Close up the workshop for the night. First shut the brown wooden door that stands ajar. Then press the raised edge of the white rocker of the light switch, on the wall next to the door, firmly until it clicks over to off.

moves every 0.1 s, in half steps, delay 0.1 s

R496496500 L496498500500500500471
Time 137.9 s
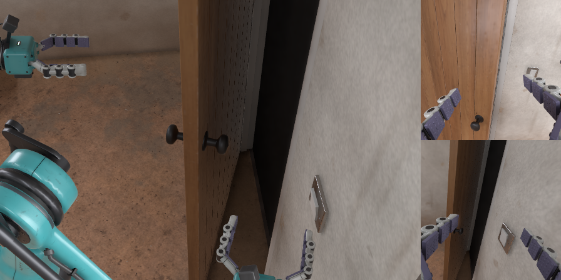C554 R528727371523507597597498477116e443660343 L439723469599508509511470405116e345660386

L504504505501500503500
L516514512503502506460
L535530523505502515460
L553544533508504526460
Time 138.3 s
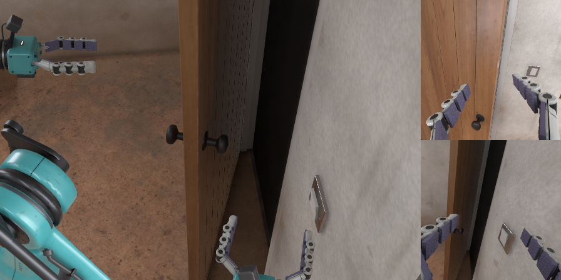C554 R528727370523507597597498477116e443660343 L442726471599512508511472405070e346659391

L562552536510506534460
L564554537511506541460
L563552535511506544465
L562550532513506545500
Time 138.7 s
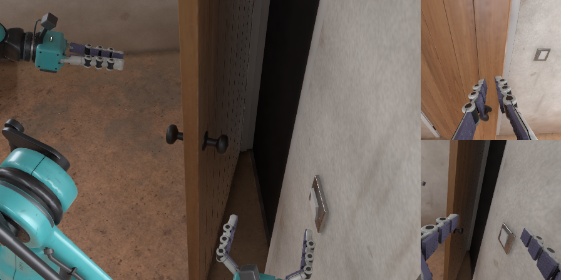C554 R528727371523507597597498477116e443659343 L454736477594533506513480403007e350657402

L564546528514506543500
L567546528514506543500
L575544526514506543500
L584540523512506542500
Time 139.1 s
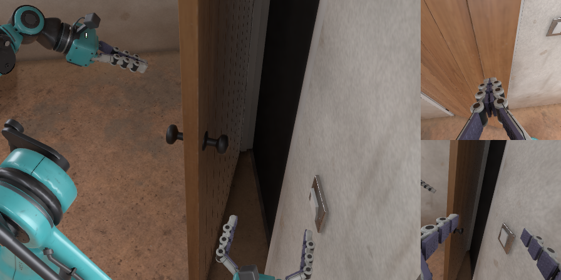C554 R528727371523507597597498477116e443659343 L466745482582556506513492401000e356657411

L583530512511506537500
L576520500507504527500
L565508492505502515500
R494496499500500500471 L556500487
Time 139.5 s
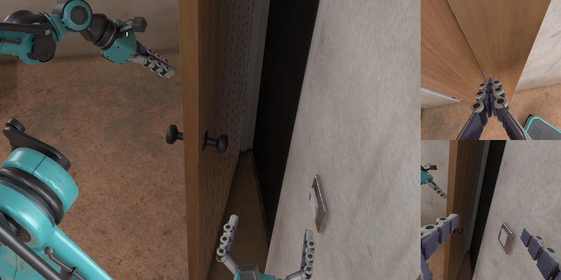C554 R528727371523507597597498477116e443659343 L481750484571570507511500401000e365658419

R496498502498502499500 L553496485
R499502506496504502460 L557496485
R502508513491510504460 L572496484
R506514517487516506460 L585496485
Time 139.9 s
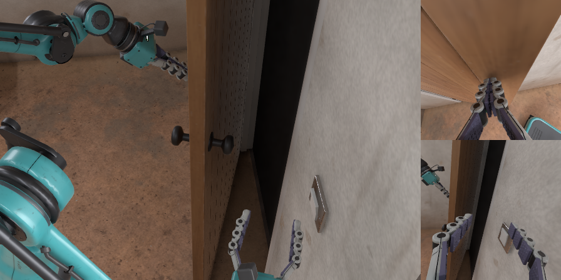C554 R528728372525510596597499475063e441659344 L492750481570571508511500401000e371659421

R508520526481522509466 L592496485
R507524532477526512460 L593496487
R504526537474530513470 L590496488
R504528537474532513500 L586496488
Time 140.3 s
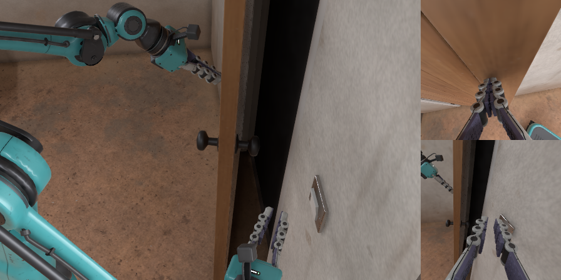C554 R530732377538524590592501461000e430657350 L509750479570571508511500401000e381663425

R505530535471534513500 L583496488
R508530535471532513500 L579496488
R508530535471532513500 L575496491500500500500
R507530536474532513500 L569496494
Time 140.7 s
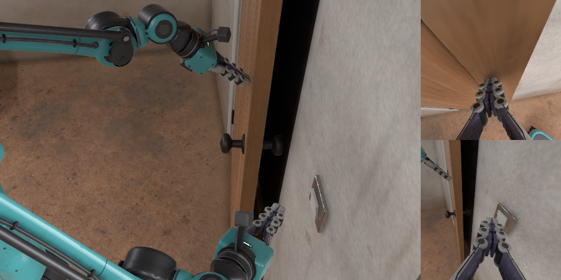C554 R532739384551542575583500444000e415657355 L524750477570571508511500401000e391667428

R507528536474534513500 L565496496
R508528535472534512500 L558496497
R509526533472532512500 L552496498
R510524531475530511500 L548496498
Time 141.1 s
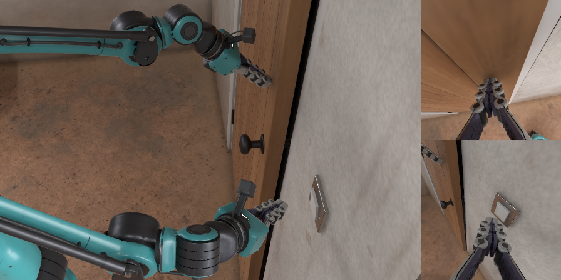C554 R534745390560558556570496429000e405659353 L535750476570571508511500401000e399672429

R509518528478526510500 L545496498
R508516526481524509500 L539496500
R508512521484520507500 L534496501
R506508517487516506500 L529496503
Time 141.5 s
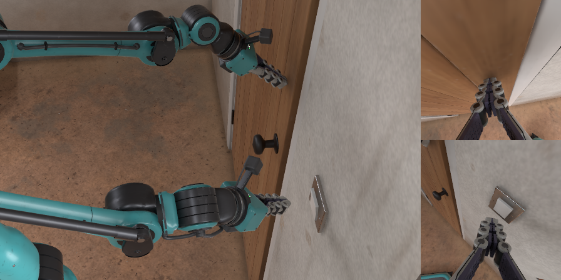C554 R536749395563567538559490420000e405659349 L543750476570571508511500401000e404676431

R505504512491512504500 L524496502
R500502507494508503500 L521496500
L514496499
R497498501
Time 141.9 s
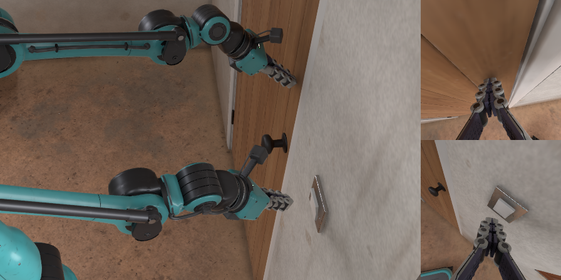C554 R537750397564570531555488417000e408658348 L548750477570571508511500401000e407679431

hold
hold
hold
hold
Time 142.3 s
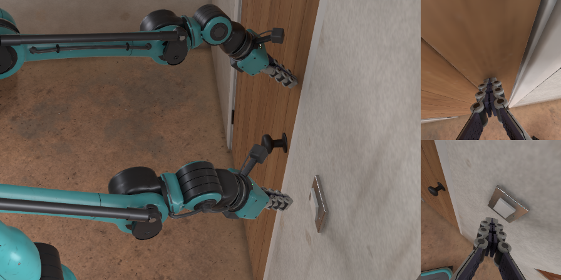C554 R537750397564571531555488417000e408658348 L548750477570571508511500401000e408679432

hold
R497494498
hold
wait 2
R512500500 L476496498
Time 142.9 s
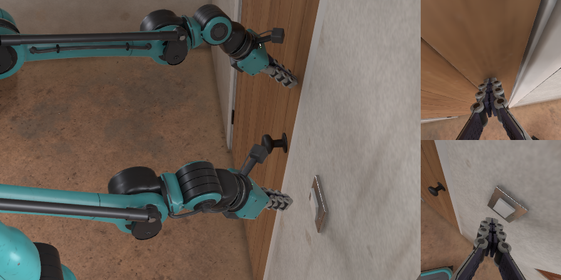C554 R537749396564571531555488417000e408658348 L548750477570571508511500401000e408679432

R527502502 L447496495
R540500503 L410496496
R541498505 L389494495500500500540
R532496505 L380494499500500500540
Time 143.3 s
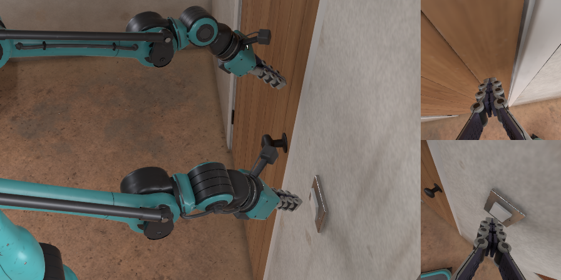C554 R544750397563571532555488417000e415657350 L536750476571570508511500401000e399672429

R524496502 L388496502500500500540
R518496501 L406498503500500500540
R518496501 L424498504499500502540
R518496501 L445498503499500502540
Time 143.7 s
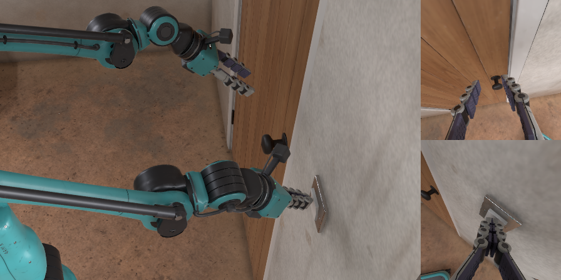C554 R548750397563571532555488417000e419657352 L518749476571570508511500401055e387665426

R520496502 L466498503499500502540
L483498502500500500537
L493498500
hold
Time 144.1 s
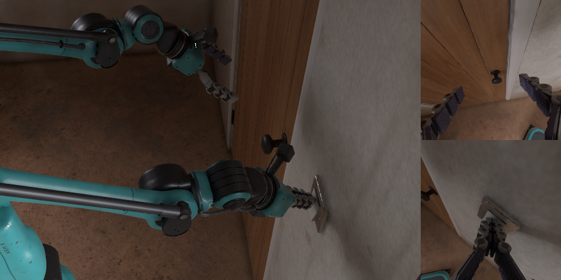C554 R549750398563571531555488417000e421657352 L514749477571570508511500401116e384664425

R509498501
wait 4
L501496498
hold
hold
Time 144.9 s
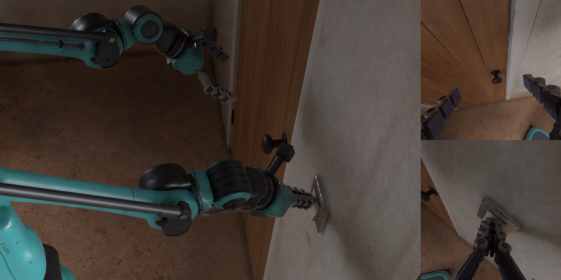C554 R549750398563571531555488417000e421657352 L514749477571570508511500401116e384664426

hold
R485498498
R456498495
R417498491
R390494487500500500540 L495494497500500500500
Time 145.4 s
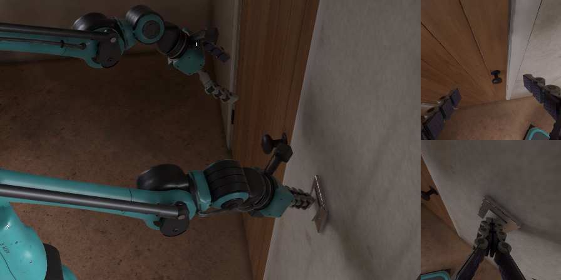C554 R546750397563571531555488417000e414657350 L515750477571570508511500401116e384664425

R381494486500500500540
R389496488500500500540
R410498491500500500540
R428500493500500500540
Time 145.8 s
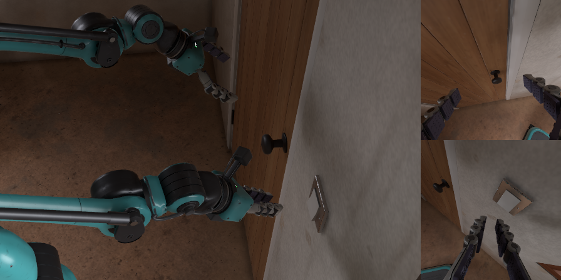C554 R526750395564571531554488417046e394662342 L514749477571570508511500401116e384664425

R448498493500500500540
R464498495500500500540
R479496497500500500532 L496496500
hold
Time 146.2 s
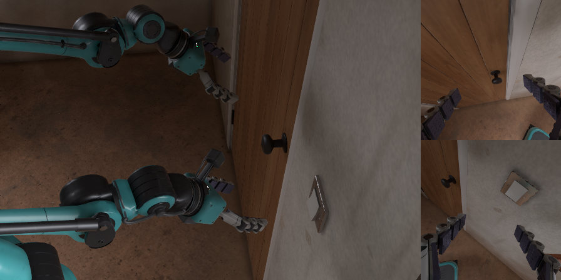C554 R517750394564571531554488417104e386666338 L515749477570571508511500401116e384664425

hold
hold
hold
hold
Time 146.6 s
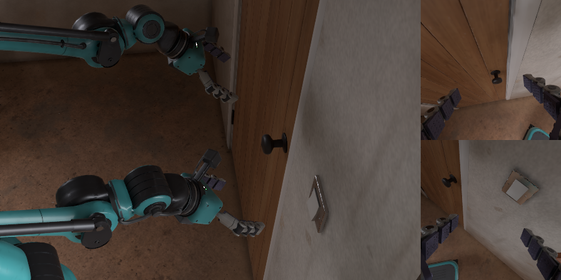C554 R517750394564571531554488417116e386666338 L514749477570571508511500401116e384664425

hold
hold
hold
hold
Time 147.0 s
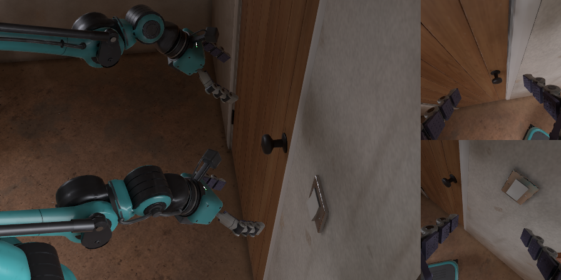C554 R517750394563571531554488417116e386666338 L514749477570571508511500401116e384664425

hold
hold
hold
hold
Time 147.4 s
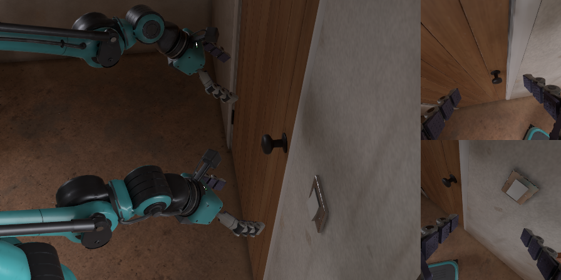C554 R517750394563571531554488417116e386666338 L514749477570571508511500401116e384664425

done
